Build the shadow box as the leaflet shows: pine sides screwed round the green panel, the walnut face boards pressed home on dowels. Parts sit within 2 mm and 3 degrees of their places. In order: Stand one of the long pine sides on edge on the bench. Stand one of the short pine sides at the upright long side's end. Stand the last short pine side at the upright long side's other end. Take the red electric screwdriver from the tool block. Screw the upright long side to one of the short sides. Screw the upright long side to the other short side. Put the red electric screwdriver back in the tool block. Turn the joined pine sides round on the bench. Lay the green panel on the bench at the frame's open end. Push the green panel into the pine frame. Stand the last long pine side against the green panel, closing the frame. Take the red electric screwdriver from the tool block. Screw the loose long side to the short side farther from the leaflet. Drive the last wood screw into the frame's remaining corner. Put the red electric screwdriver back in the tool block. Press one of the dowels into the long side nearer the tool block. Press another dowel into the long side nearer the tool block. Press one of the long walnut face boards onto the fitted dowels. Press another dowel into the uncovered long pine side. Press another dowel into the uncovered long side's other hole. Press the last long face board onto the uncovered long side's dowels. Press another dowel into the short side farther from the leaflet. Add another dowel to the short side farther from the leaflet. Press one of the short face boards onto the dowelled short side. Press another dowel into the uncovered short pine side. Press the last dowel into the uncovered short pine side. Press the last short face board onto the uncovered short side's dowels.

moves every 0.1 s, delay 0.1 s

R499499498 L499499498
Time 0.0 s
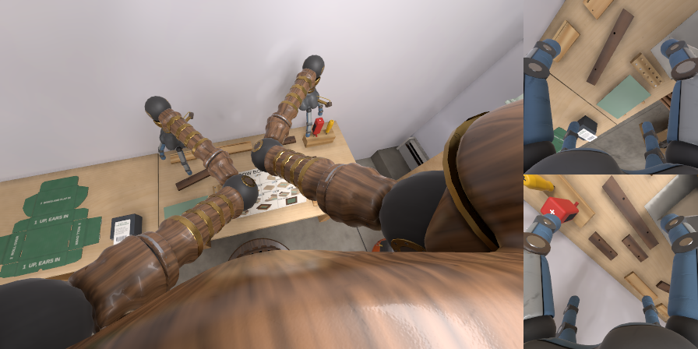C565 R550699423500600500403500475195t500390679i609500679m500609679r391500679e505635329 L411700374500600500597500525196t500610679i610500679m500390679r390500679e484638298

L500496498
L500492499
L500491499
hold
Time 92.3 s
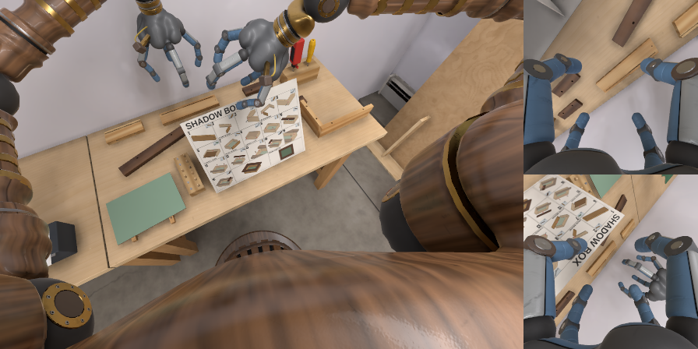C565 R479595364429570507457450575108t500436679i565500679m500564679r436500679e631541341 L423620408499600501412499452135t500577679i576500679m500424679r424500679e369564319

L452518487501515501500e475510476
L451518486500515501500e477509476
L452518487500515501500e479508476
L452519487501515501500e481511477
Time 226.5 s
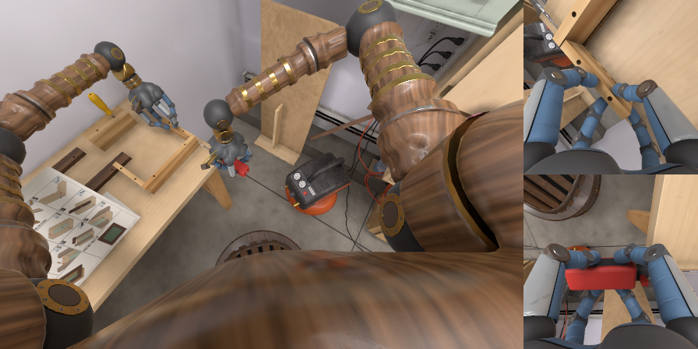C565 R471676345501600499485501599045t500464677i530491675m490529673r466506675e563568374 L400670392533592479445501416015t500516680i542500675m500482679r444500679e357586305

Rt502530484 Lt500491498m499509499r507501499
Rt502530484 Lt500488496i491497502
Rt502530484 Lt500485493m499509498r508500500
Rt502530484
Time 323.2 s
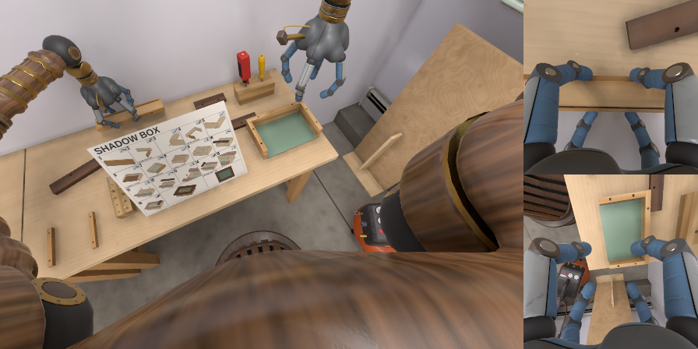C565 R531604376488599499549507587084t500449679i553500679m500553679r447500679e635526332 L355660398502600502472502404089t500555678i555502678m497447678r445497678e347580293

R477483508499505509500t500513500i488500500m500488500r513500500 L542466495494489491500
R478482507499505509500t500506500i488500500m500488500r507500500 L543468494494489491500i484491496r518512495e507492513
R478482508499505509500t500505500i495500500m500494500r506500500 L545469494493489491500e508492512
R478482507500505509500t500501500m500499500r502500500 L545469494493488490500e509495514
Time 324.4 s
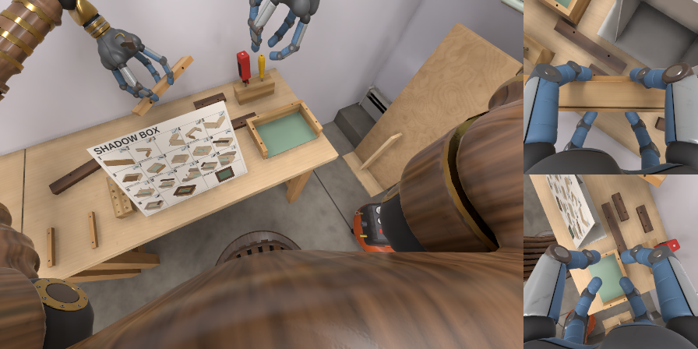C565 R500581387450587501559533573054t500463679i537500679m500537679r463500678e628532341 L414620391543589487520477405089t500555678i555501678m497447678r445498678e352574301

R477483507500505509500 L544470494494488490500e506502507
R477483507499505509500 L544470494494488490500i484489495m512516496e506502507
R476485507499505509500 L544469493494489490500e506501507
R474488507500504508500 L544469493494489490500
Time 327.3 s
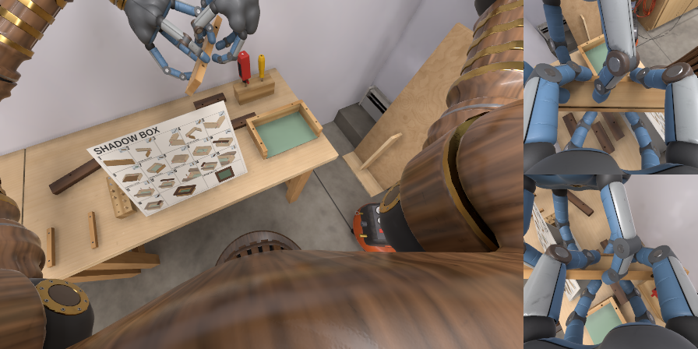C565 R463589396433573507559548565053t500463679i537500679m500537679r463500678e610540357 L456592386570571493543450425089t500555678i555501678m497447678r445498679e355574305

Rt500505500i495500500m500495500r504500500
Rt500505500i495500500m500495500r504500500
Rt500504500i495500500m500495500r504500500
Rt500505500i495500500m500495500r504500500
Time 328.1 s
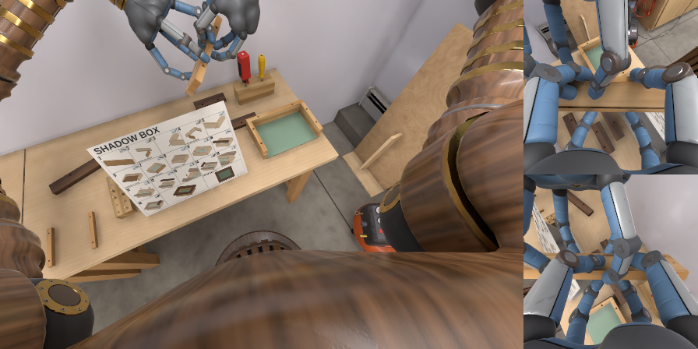C565 R464589396433573507559548565030t500475679i525500679m500525679r473500679e610540357 L456592386570571493543450425089t500555678i555501678m497446678r445498679e355574305

Ri499500499r505500500
Rt500501499i498500499m501497499r501500500
Rt500508497i491501495m501490495r507500496
Rt500513495i483501492m500483492r513500493
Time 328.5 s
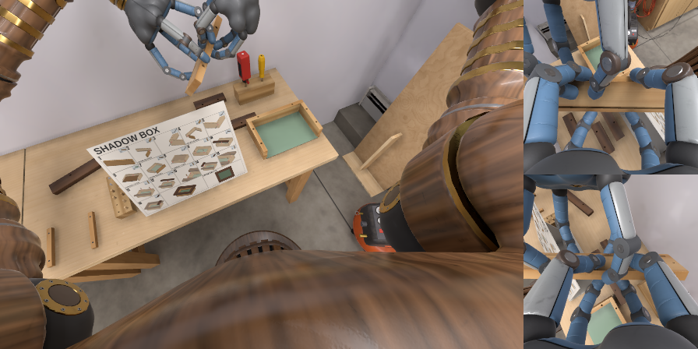C565 R464589396433574507559548565030t500475679i524499679m500524679r476500679e610540357 L456592386570571493543450425089t500555678i555501678m498447678r445498678e355574305

Rt500515493i479501489m501479489r518499490
Ri482502490
Rm505483491r515496492
Ri485505492
Rr514495492
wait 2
Ri485506492m507483491r514494493 Lt499494499i492496498m504508498r510504498
Lt500499500i499500500m500501500r501500500
Ri485507492r514493493 Lt500501500i501500500m500499500r499500500
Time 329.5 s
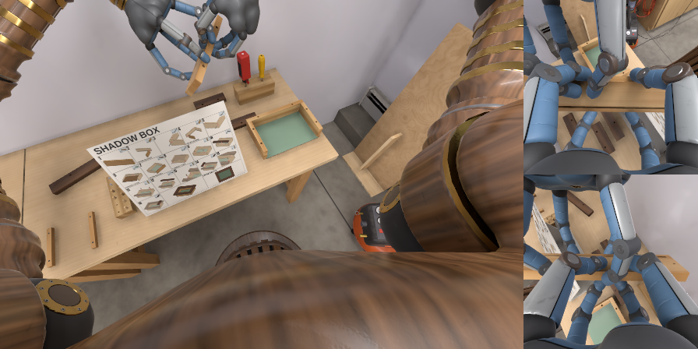C565 R463589396433573507559548565022t500478678i519497677m497520678r479503677e610540357 L456592386570571493542450424090t500556679i556502678m497446678r445497679e355574305

Lt500502500i502499500m501498500r498501500
Rm508483491r514492492 Lt500502500i502499500m501498500r498502500
Lt500503500i503499500m501497500r498502500
Lt500509500i509498500m502489500r491502500
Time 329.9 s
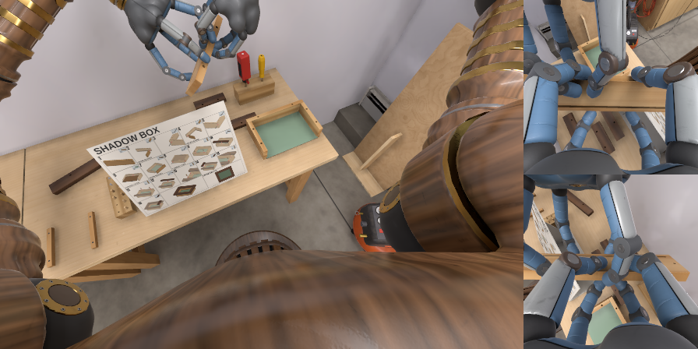C565 R464589396433574507559548565022t500478678i519497678m497520678r479503677e610540357 L456592386570571493542450425096t500559679i558503678m497443679r442498679e355574305

Rt499513493i485508491r514491492 Lt500509500i511497500m502490500r490503500
Lt500505500i511497500m502493500r494502500
Li509497500m501498500
Rt499513493i485509491m509483490r513489492 L498497499
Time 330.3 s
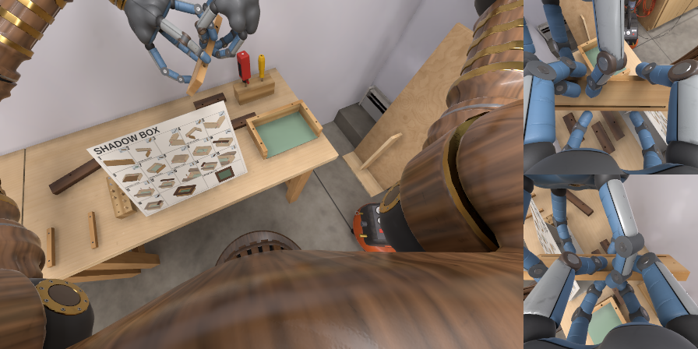C565 R464589396433574507559548565022t500478678i519497677m497520678r479503677e610540357 L456592386570571493542450424113t500567679i567501678m500434679r434500679e355574305

L494493500
L487486501500499500500
L479479501i503497501
Rt499513493i484510492m510484491r513488493 L473473501i502497501
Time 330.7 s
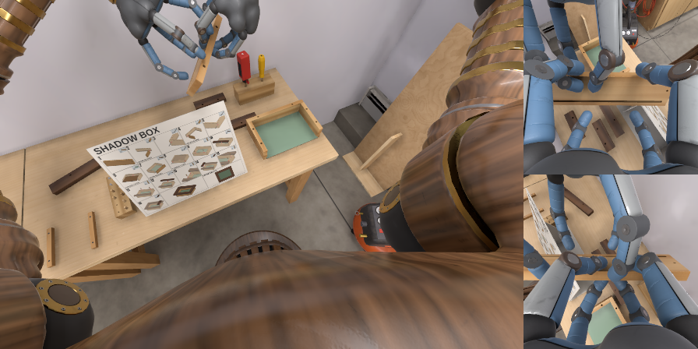C565 R463589396433574507559548565022t500478678i519497677m497520678r479503677e610540357 L452588386570571493543450424113t500567679i570500678m500434679r434500679e355572305

L470469501i497500500
L476475501i495502500e498484499
Rt499513493i485511491 L489487500i495502500
hold
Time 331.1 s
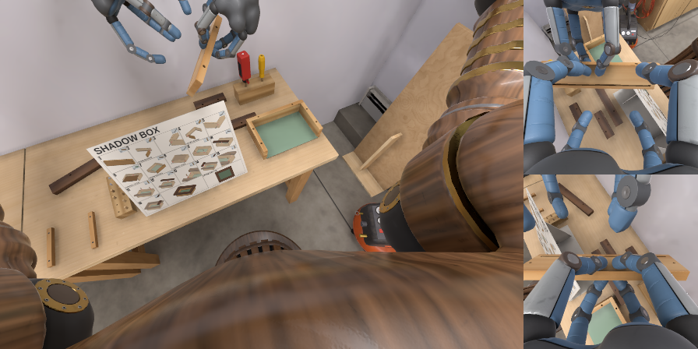C565 R464589396433574507559548565022t500478678i519497678m497520678r479502677e610540357 L441577387570571493543450425113t500566679i568500679m500434679r434500679e352565303

hold
Rt499513492i485512491m511483490
R506500496499502498500t499513492e500494499
R515503493497505496500t499513493m512483491e504488495
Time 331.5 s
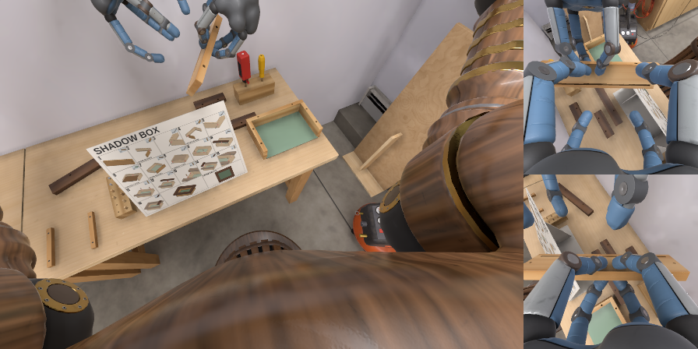C565 R465589395434574508560547564022t500479678i519498678m497520678r479502677e610539356 L441577387570571493543450425113t500566679i567500679m500434679r434500679e352565302

R526507490494507494500t499513493e510488491
R534511487492509492500t499513493m512483490e512485488
R538513487491511490500t499513493
R539516486491512490500t499513493
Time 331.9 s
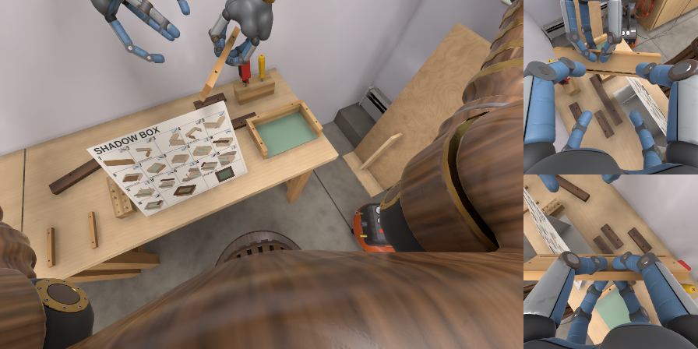C565 R476594391442581508572546552022t500479678i519498678m497521678r479502677e615533352 L441577387570571493543450425113t500566679i567500679m500434679r434500679e352565303

R539520486491512490500t499513493m513483490
R539522486492512490500t499513493
R538523486492512490500t498513493
R538524485492512490500t498514493i484512491e511505493
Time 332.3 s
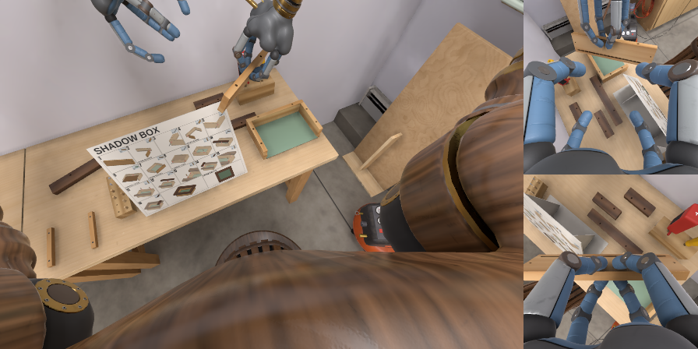C565 R494603386456589506586540532022t500479678i519498678m498521678r479502677e621526345 L441577387570571493543450425113t500566679i567500679m500434679r434500679e352565303

R538525484493513490500t498514493e511508494
R537526483494514490500t498514492e509498492
R536527482495514490500t498514492e509503494
R536528482495513490500t498514492e511513496
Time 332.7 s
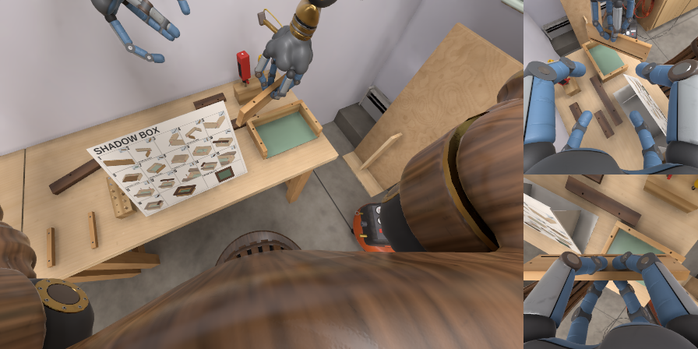C565 R513617378472596505596528506022t500479678i519498678m498521678r479503677e628526339 L441577387570571493543450425113t500566679i567500679m500434679r434500679e352565303

R535529482496513490500t498514492e508509496
R534530481496514491500t498514492e503501496
R532532481497514491500t498514492
R531533481498513492500t498514492
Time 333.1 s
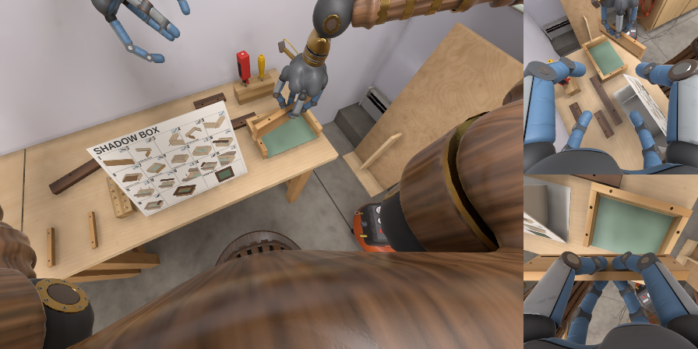C565 R529632370486599503598514484022t500479678i519498678m498521678r479503677e632527335 L441577387570571493543450425113t500566679i567500679m500434679r434500679e352565303

R527534482498512493500t498514492
R523536485499511493500t498514492
R517538490499509494500t498514492
R510539495499506496500t498514492
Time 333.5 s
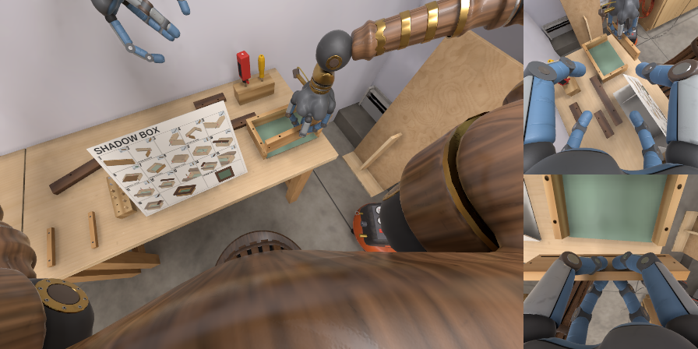C565 R539648364496600502595504468022t500479678i519498678m498521678r479503677e632532337 L441577388570571493543450425113t500566679i567500679m500434679r434500679e352565303

R504538499t498514492
R500536502t498514492
R498532503t498514492
R498526502t498514492
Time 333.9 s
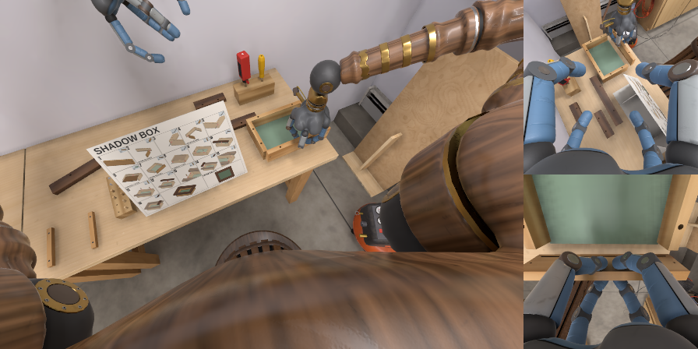C565 R540665365498600502594503466022t500479678i519498678m498521678r479503677e630544342 L441577387570571493543450425113t500566679i567500679m500434679r434500679e352565303

R499516500t498514492
R499506499t498514492
Rt498514492
Rt498514492
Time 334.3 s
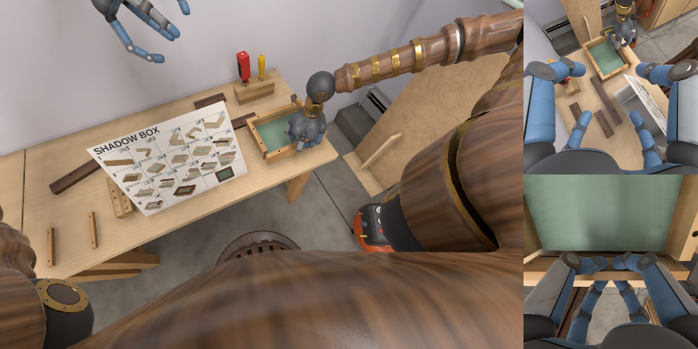C565 R540670365498600502594503466022t500479678i519498678m498521678r479503677e630547344 L441577387570571493543450425113t500566679i567500679m500434679r434500679e352565303

Rt498514492
Rt498514492
Rt498514492
R500498500t498514492
Rt498514492
Rt498514492
Rt498514492
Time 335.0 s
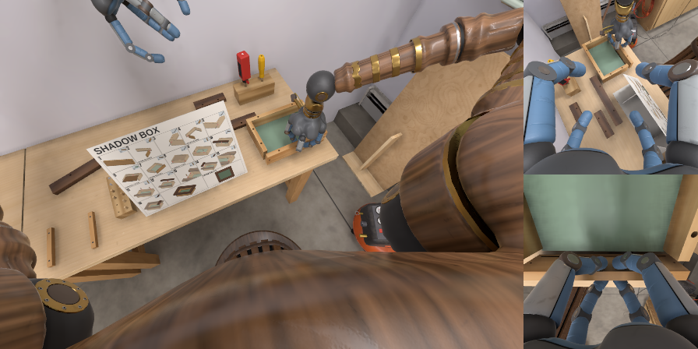C565 R540670366498600502594503466022t500479678i519498678m498521678r479503677e630547343 L441577387570571493543450425113t500566679i567500679m500434679r434500679e352565303

Rt498514492
Rt498514492
R499500500t498514492
R498501501500501500500t498514492
R498502501t498514492
R498503501t498514492
R498503500t498514492
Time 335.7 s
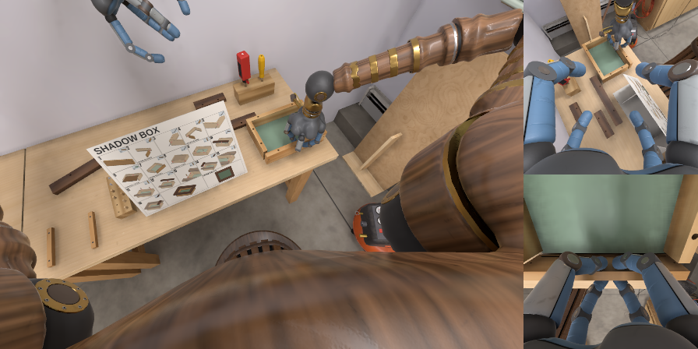C565 R540671366498600502594503465022t500479678i519498678m498521678r479503677e629548344 L441577387570571493543450425113t500566679i567500679m500434679r434500679e352565303

R499501499t498514492
Rt498514492
R500499499t498514492
Rt498514492
Rt498514492
Rt498514492r512488493
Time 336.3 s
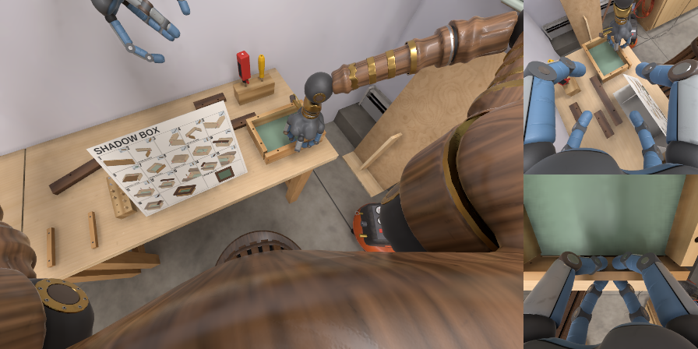C565 R539672367498600502594503465022t500479678i519498678m498521678r479503677e629549345 L441577387570571493543450425113t500566679i567500679m500434679r434500679e352565303

Rt498514492
R499498499t498514492
Rt498514492
R499499499t498514492
Rt498514492
Rt498514492
Rt498514492
Rt498514492
Rt499510494i488504493m504487493r509496495
Rt500504498i496503498m503495498r503497499
Rt500499500i501500500m500501500r499500500
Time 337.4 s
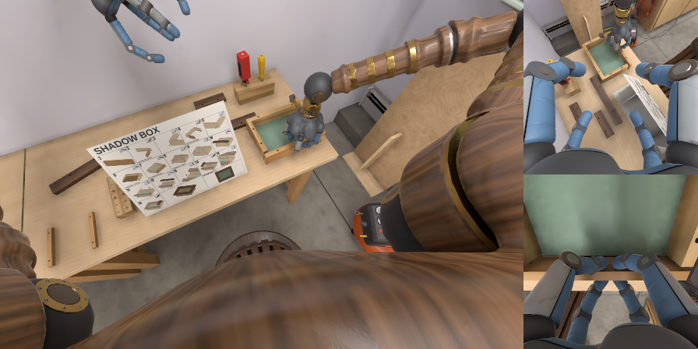C565 R539672367498600502594503465022t500479678i519497678m497521678r479503677e628549345 L441577387570571493543450425113t500566679i567500679m500434679r434500679e352565303

Rt500499500m501501500r499499500
Rt500498500i502501500m501502500r498499500
Rt500498500i503501500m501502500r498499500
Rt500494500i508502500m502507500r494498500
Rt500487500i515503500m502513500r486497501
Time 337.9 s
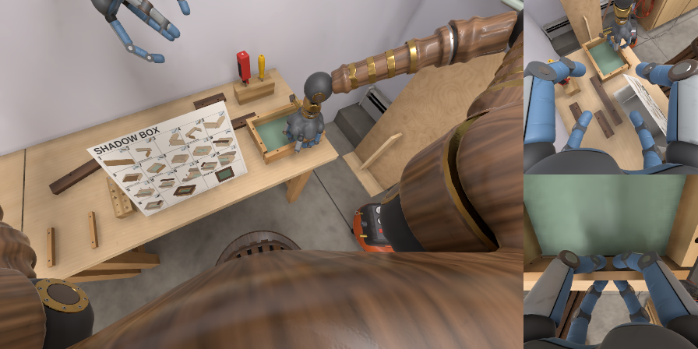C565 R539672367498600502594503465029t500475678i523497678m497524678r476503677e629549345 L441577387570571493543450425113t500566679i567500679m500434679r434500679e352565303

Rt500488500i514502501m502513500r487498501
Rr492499501
Rm501504501r497499501
hold
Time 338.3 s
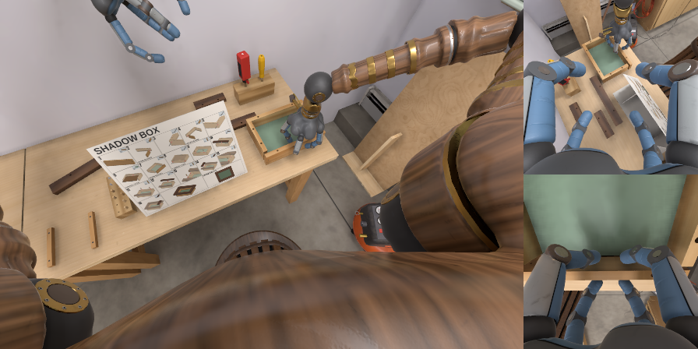C565 R539672367498600502594503465055t500462678i537499679m500537678r463501678e629549345 L441577387570571493543450425113t500566679i567500679m500434679r434500679e352565303

R500500499
R500503499499500499500i500501500
R500507499
R500510499499500499500
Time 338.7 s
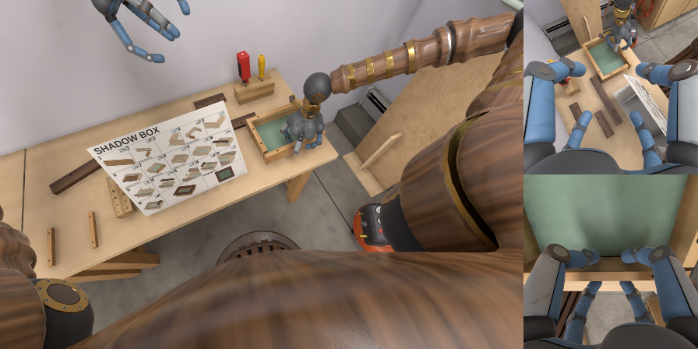C565 R539673367499600501594502465056t500462678i538500679m500538679r462500679e628549345 L441577387570571493543450425113t500566679i567500679m500434679r434500679e352565303

R500512499
R499509501500499499500
R498504504
R497501504
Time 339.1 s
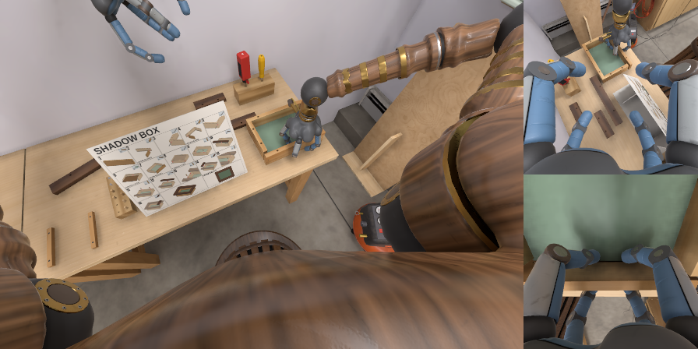C565 R539677367500600500594500466056t500462678i538500679m500538679r462500679e626553347 L441577387570571493543450425113t500566679i567500679m500434679r434500679e352565303

R497500503500500500500
R498499503
R499499503
R499499503
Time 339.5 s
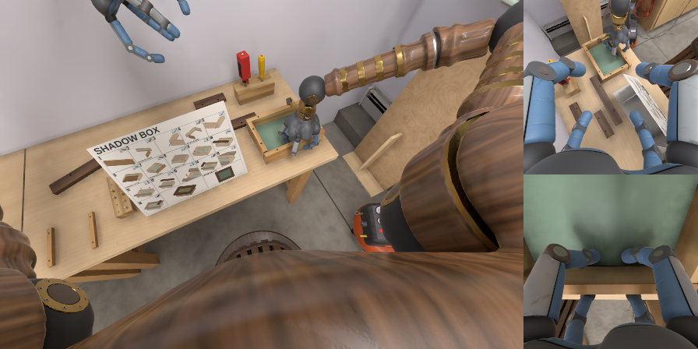C565 R538678369500600500594500466056t500462678i538500679m500538679r462500679e625553348 L441577387570571493543450425113t500566679i567500679m500434679r434500679e352565303

R498499502
R498499502
hold
R499499500
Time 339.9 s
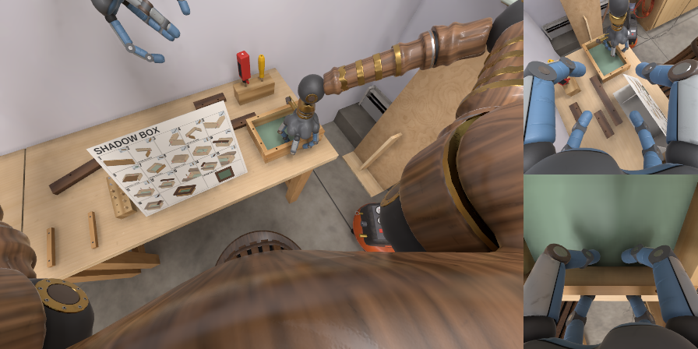C565 R537678371500600500594500466056t500462678i538500679m499538679r462500679e624553349 L441577387570571493543450425113t500566679i567500679m500434679r434500679e352565303

hold
R500499498
R501499496m501499499
R502499495
R502499495
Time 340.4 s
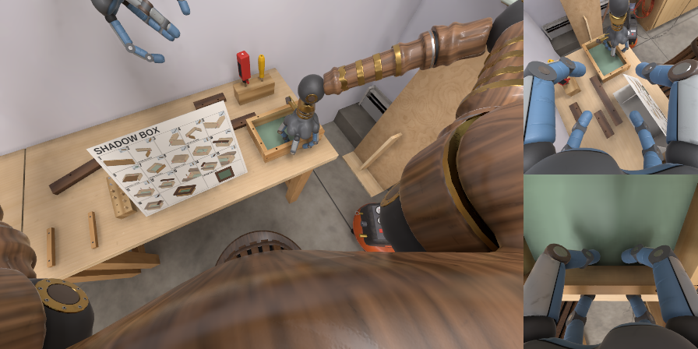C565 R537677370500600500594500466055t500462678i538500679m500537679r462500679e625553348 L441577387570571493543450425113t500566679i567500679m500434679r434500679e352565303

Rm500501500
hold
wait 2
R500500498
hold
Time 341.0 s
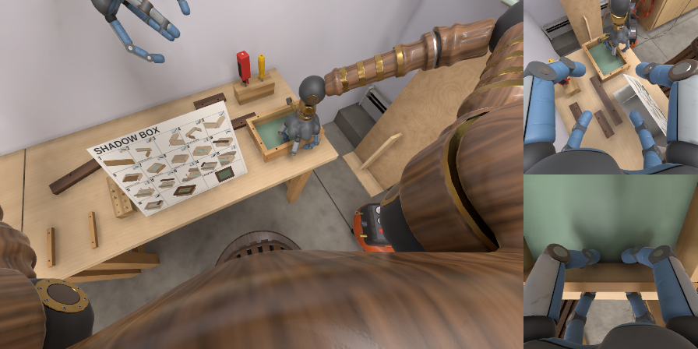C565 R538677369500600500594500466056t500462678i538500679m500538679r462500679e625553348 L441577387570571493543450425113t500566679i567500679m500434679r434500679e352565303

hold
hold
R500491499t500494500i506500500m500506500r494500499 L492502490502504501500t500495500i494500500m500505500r506500500
R500481499t500488500i512500500m500512500r488500499 L482506481504509502500t500489500i489500500m500511500r511500500
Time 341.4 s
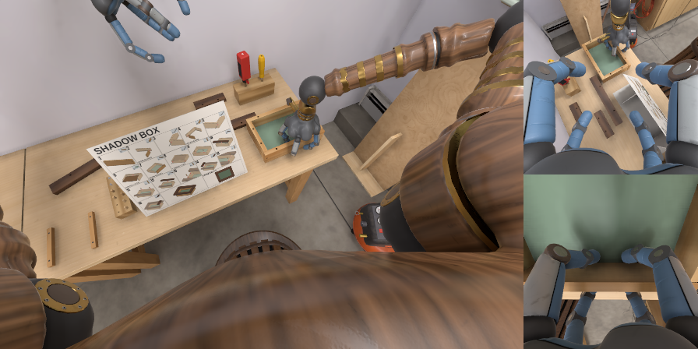C565 R538676369500600500594500466059t500460678i539500679m500539679r461500679e625552348 L440577386570571492541451423111t500565679i565500679m500435679r435500679e351566302

R500472498t500487500i514500500m500514500r486500500 L473509474506513503500t500488500i488500500m500512500r512500500
R500465499 L468511470507515503500t500488500i487500500m500512500r512500500e488508483
R498457502500501501500 L467511467508516503500t500488500i487500500m500512500r512500500e487508481
R495455505501501504500 L467511467508516504500t500488500i487500500m500512500r512500500e488509481
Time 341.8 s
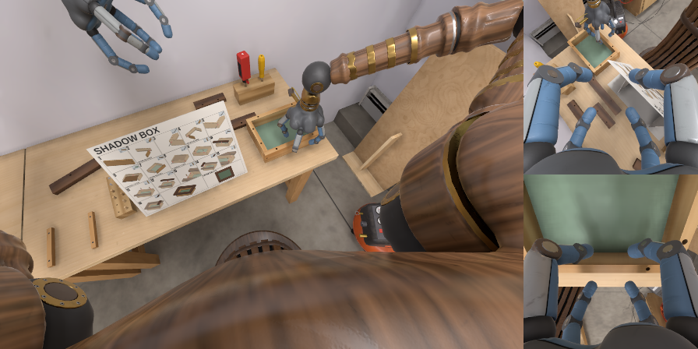C565 R538661369499600501594501465085t500448678i552500679m500553679r448500679e627541345 L427582374564575486525462411080t500549679i550500679m500450679r450500679e346570294

R491469512503502510500 L468511468507517504500t500488500i487500500m500512500r512500500e486497478
R487487518504503516500 L468511468507517504500t500488500i487500500m500512500r513500500e484486475
R486497522505503518500 L469511468507517505500t500489500i488500499m500512500r513500500e483479471
R486499523506503518500 L469511468507516505500t500495500i493500499m500505500r506500500e484475470
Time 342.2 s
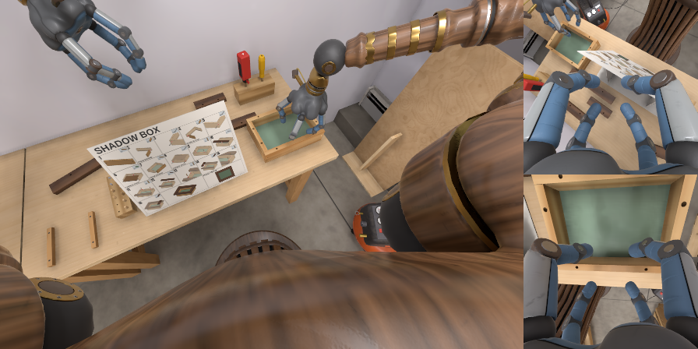C565 R532653377480598507590521462086t500448678i553500679m500553679r448500679e636543337 L412588360556581481504475403050t500533679i534500679m500465679r465500679e338566281

R487499523507503518500 L468512467507516504500t500496500i496500500m500506500r505500500e485479468
R489496524508504518500 L467511467507516504500t500497499i495500498m500505498r505500498e487477467
R492494525508504517500 L467511467507516504500t500499500i499500500m500502500r502500500e489475467
R494492525509504517500 L467511467508517504500m500501500r501500500e490482465
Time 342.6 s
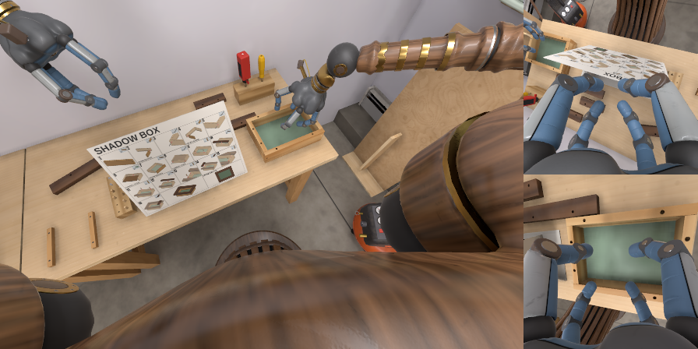C565 R526651388456588518579547462086t500448678i553500679m500553679r448500679e645556329 L397594346546586478481485403040t500529678i529500678m500470678r471500678e331556265

R495489526510504517500 L468511468508517504500e492483466
R496488527510504517500 L468512468507516504500e494483467
R497488529510504517500 L468511467507516505500e494492464
R495488532511504516500 L469511468507516504500e496489464
